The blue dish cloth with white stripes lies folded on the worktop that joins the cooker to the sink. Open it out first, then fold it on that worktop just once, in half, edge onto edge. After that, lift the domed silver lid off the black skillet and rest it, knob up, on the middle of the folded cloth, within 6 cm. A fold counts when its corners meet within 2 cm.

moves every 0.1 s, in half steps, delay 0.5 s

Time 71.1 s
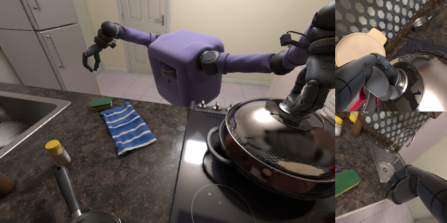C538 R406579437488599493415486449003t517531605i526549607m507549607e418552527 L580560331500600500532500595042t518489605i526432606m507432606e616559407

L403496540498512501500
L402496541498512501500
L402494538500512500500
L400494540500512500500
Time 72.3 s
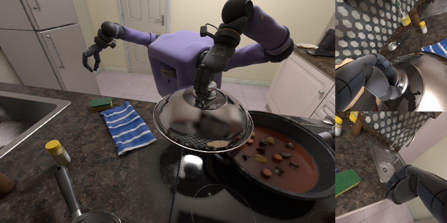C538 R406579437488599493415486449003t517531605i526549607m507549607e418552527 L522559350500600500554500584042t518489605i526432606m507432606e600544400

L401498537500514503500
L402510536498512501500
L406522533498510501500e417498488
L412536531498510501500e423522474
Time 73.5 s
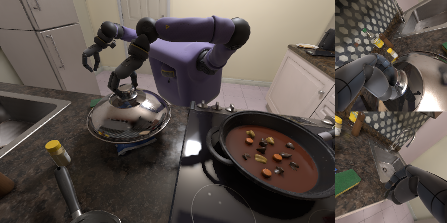C538 R406579437488599493415486449003t517531605i526549607m507549607e418552527 L461574370501600500574499567042t517489605i526432606m507432606e556531394

L500498503
hold
hold
L503504505
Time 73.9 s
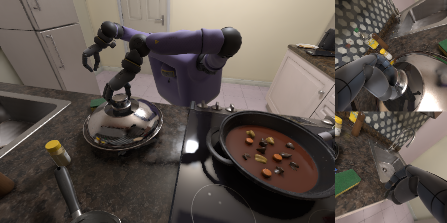C538 R406579437488599493415486449003t517531605i526549607m507549607e418552527 L454585371500600500575500566042t517489605i526432606m507432606e549537391

L505514504
L505516504
L503512505
L503508505
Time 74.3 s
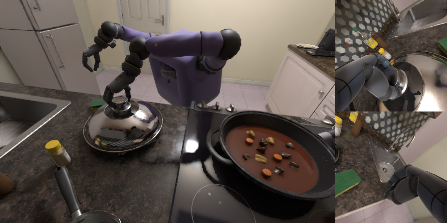C538 R406579437488599493415486449003t517531605i526549607m507549607e418552527 L454586371500600500575500566042t517489605i526432606m507432606e549538390

L503506505
hold
hold
hold
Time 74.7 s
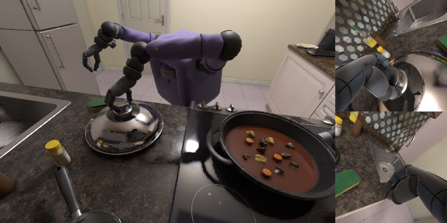C538 R406579437488599493415486449003t517531605i526549607m507549607e418552527 L455590372500600500575500566042t517489605i526432606m507432606e549539390

L502494503
L502496503
L501500502
L501500502
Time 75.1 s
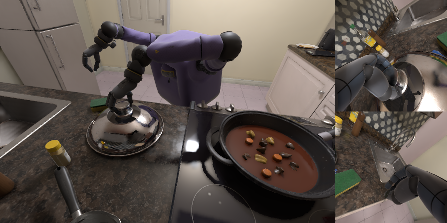C538 R406579437488599493415486449003t517531605i526549607m507549607e418552527 L455592372500600500575500566042t517489605i526432606m507432606e549540389

L502494503
hold
hold
hold
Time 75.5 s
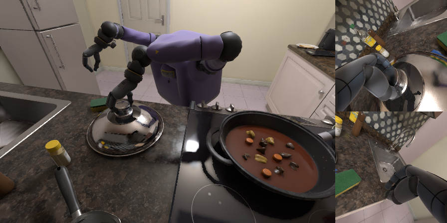C538 R406579437488599493415486449003t517531605i526549607m507549607e418552527 L455593372500600500575500566042t517489605i526432606m507432606e549540389

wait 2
Rt500499500i500501500m500501500 Lt500469492i500523493
Rt500487500i500513500m500513500 L500496503t500485498i500511498m500506499
Rt500475500i500523500m500520500 Lt500501500i500499500m500499500
Rt500478500i500522500 Lt500502500i500497500m500497500
Rm500514500 L502496503t500503500i500496500m500496500
Lt500510500i500489500m500489500
Lt500517499i500485500m500482499
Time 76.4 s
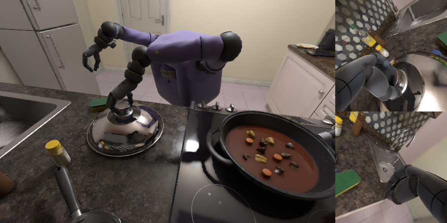C538 R406579437488599493415486449004t517530605i526550607m507550607e418552527 L455593372500600500575500566042t517489605i526432606m507432606e550540389

Lt500513500m500486500
Lt500505500m500493500
hold
hold
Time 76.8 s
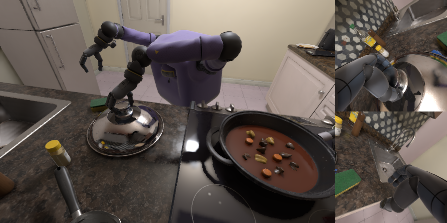C538 R406579437488599493415486449050t517507606i526573607m507573607e418552527 L455593372500600500575500566053t517495605i526426606m507426606e549540389

L502476503t500499500
L502440503
L511412509
L529402516
L551416523
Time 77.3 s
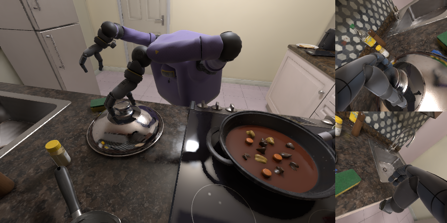C538 R406579437488599493415486449052t517506605i526574607m507574607e418552527 L455593372500600500575500566077t517507605i526414606m507414606e549540389

L569438527
L567460525
L554472520
L533484516
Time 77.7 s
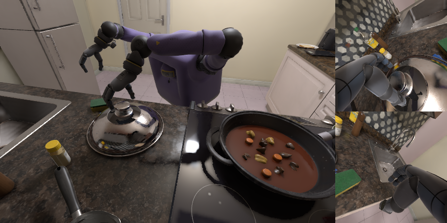C538 R406579437488599493415486449052t517506605i526574607m507574607e418552527 L456582372500600500575500566076t517506605i526414606m507414606e551537391

hold
L502496503
hold
hold
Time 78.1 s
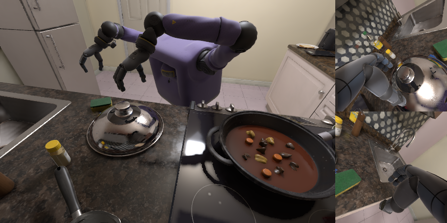C538 R406579437488599493415486449052t517506605i526574607m507574607e418552527 L468568377499600500575501566076t517506605i526414606m507414606e562533393

hold
hold
hold
hold
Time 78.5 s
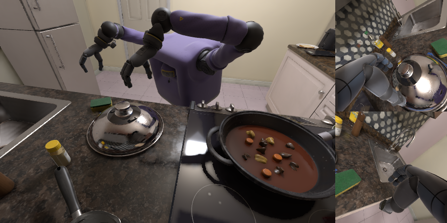C538 R406579437488599493415486449052t517506605i526574607m507574607e418552527 L472567379500600500575500566076t517506605i526414606m507414606e566533393

hold
hold
hold
hold
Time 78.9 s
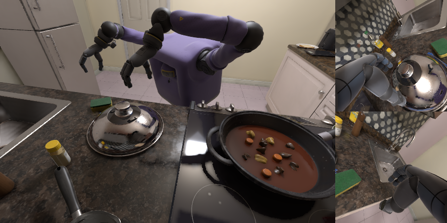C538 R406579437488599493415486449052t517506605i526574607m507574607e418552527 L472567379500600500575500566076t517506605i526414606m507414606e566533393

hold
hold
hold
hold
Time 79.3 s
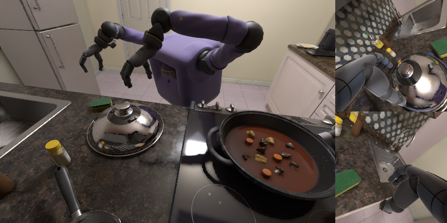C538 R406579437488599493415486449052t517506605i526574607m507574607e418552527 L472567379500600500575500566076t517506605i526414606m507414606e566533393

done
